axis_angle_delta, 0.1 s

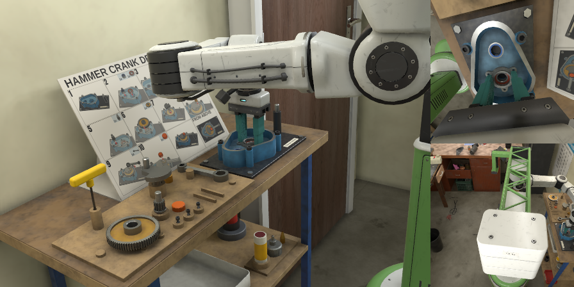R 110 -459 909, 0 0 -100, 11 -99 0, 39. Base. Camera 983 283 1376, -65 -65 -38, -68 73 -7

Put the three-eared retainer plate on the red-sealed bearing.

position: 0.0 0.0 -0.1; gripper: 0.1
base: 0.0 0.0 0.0
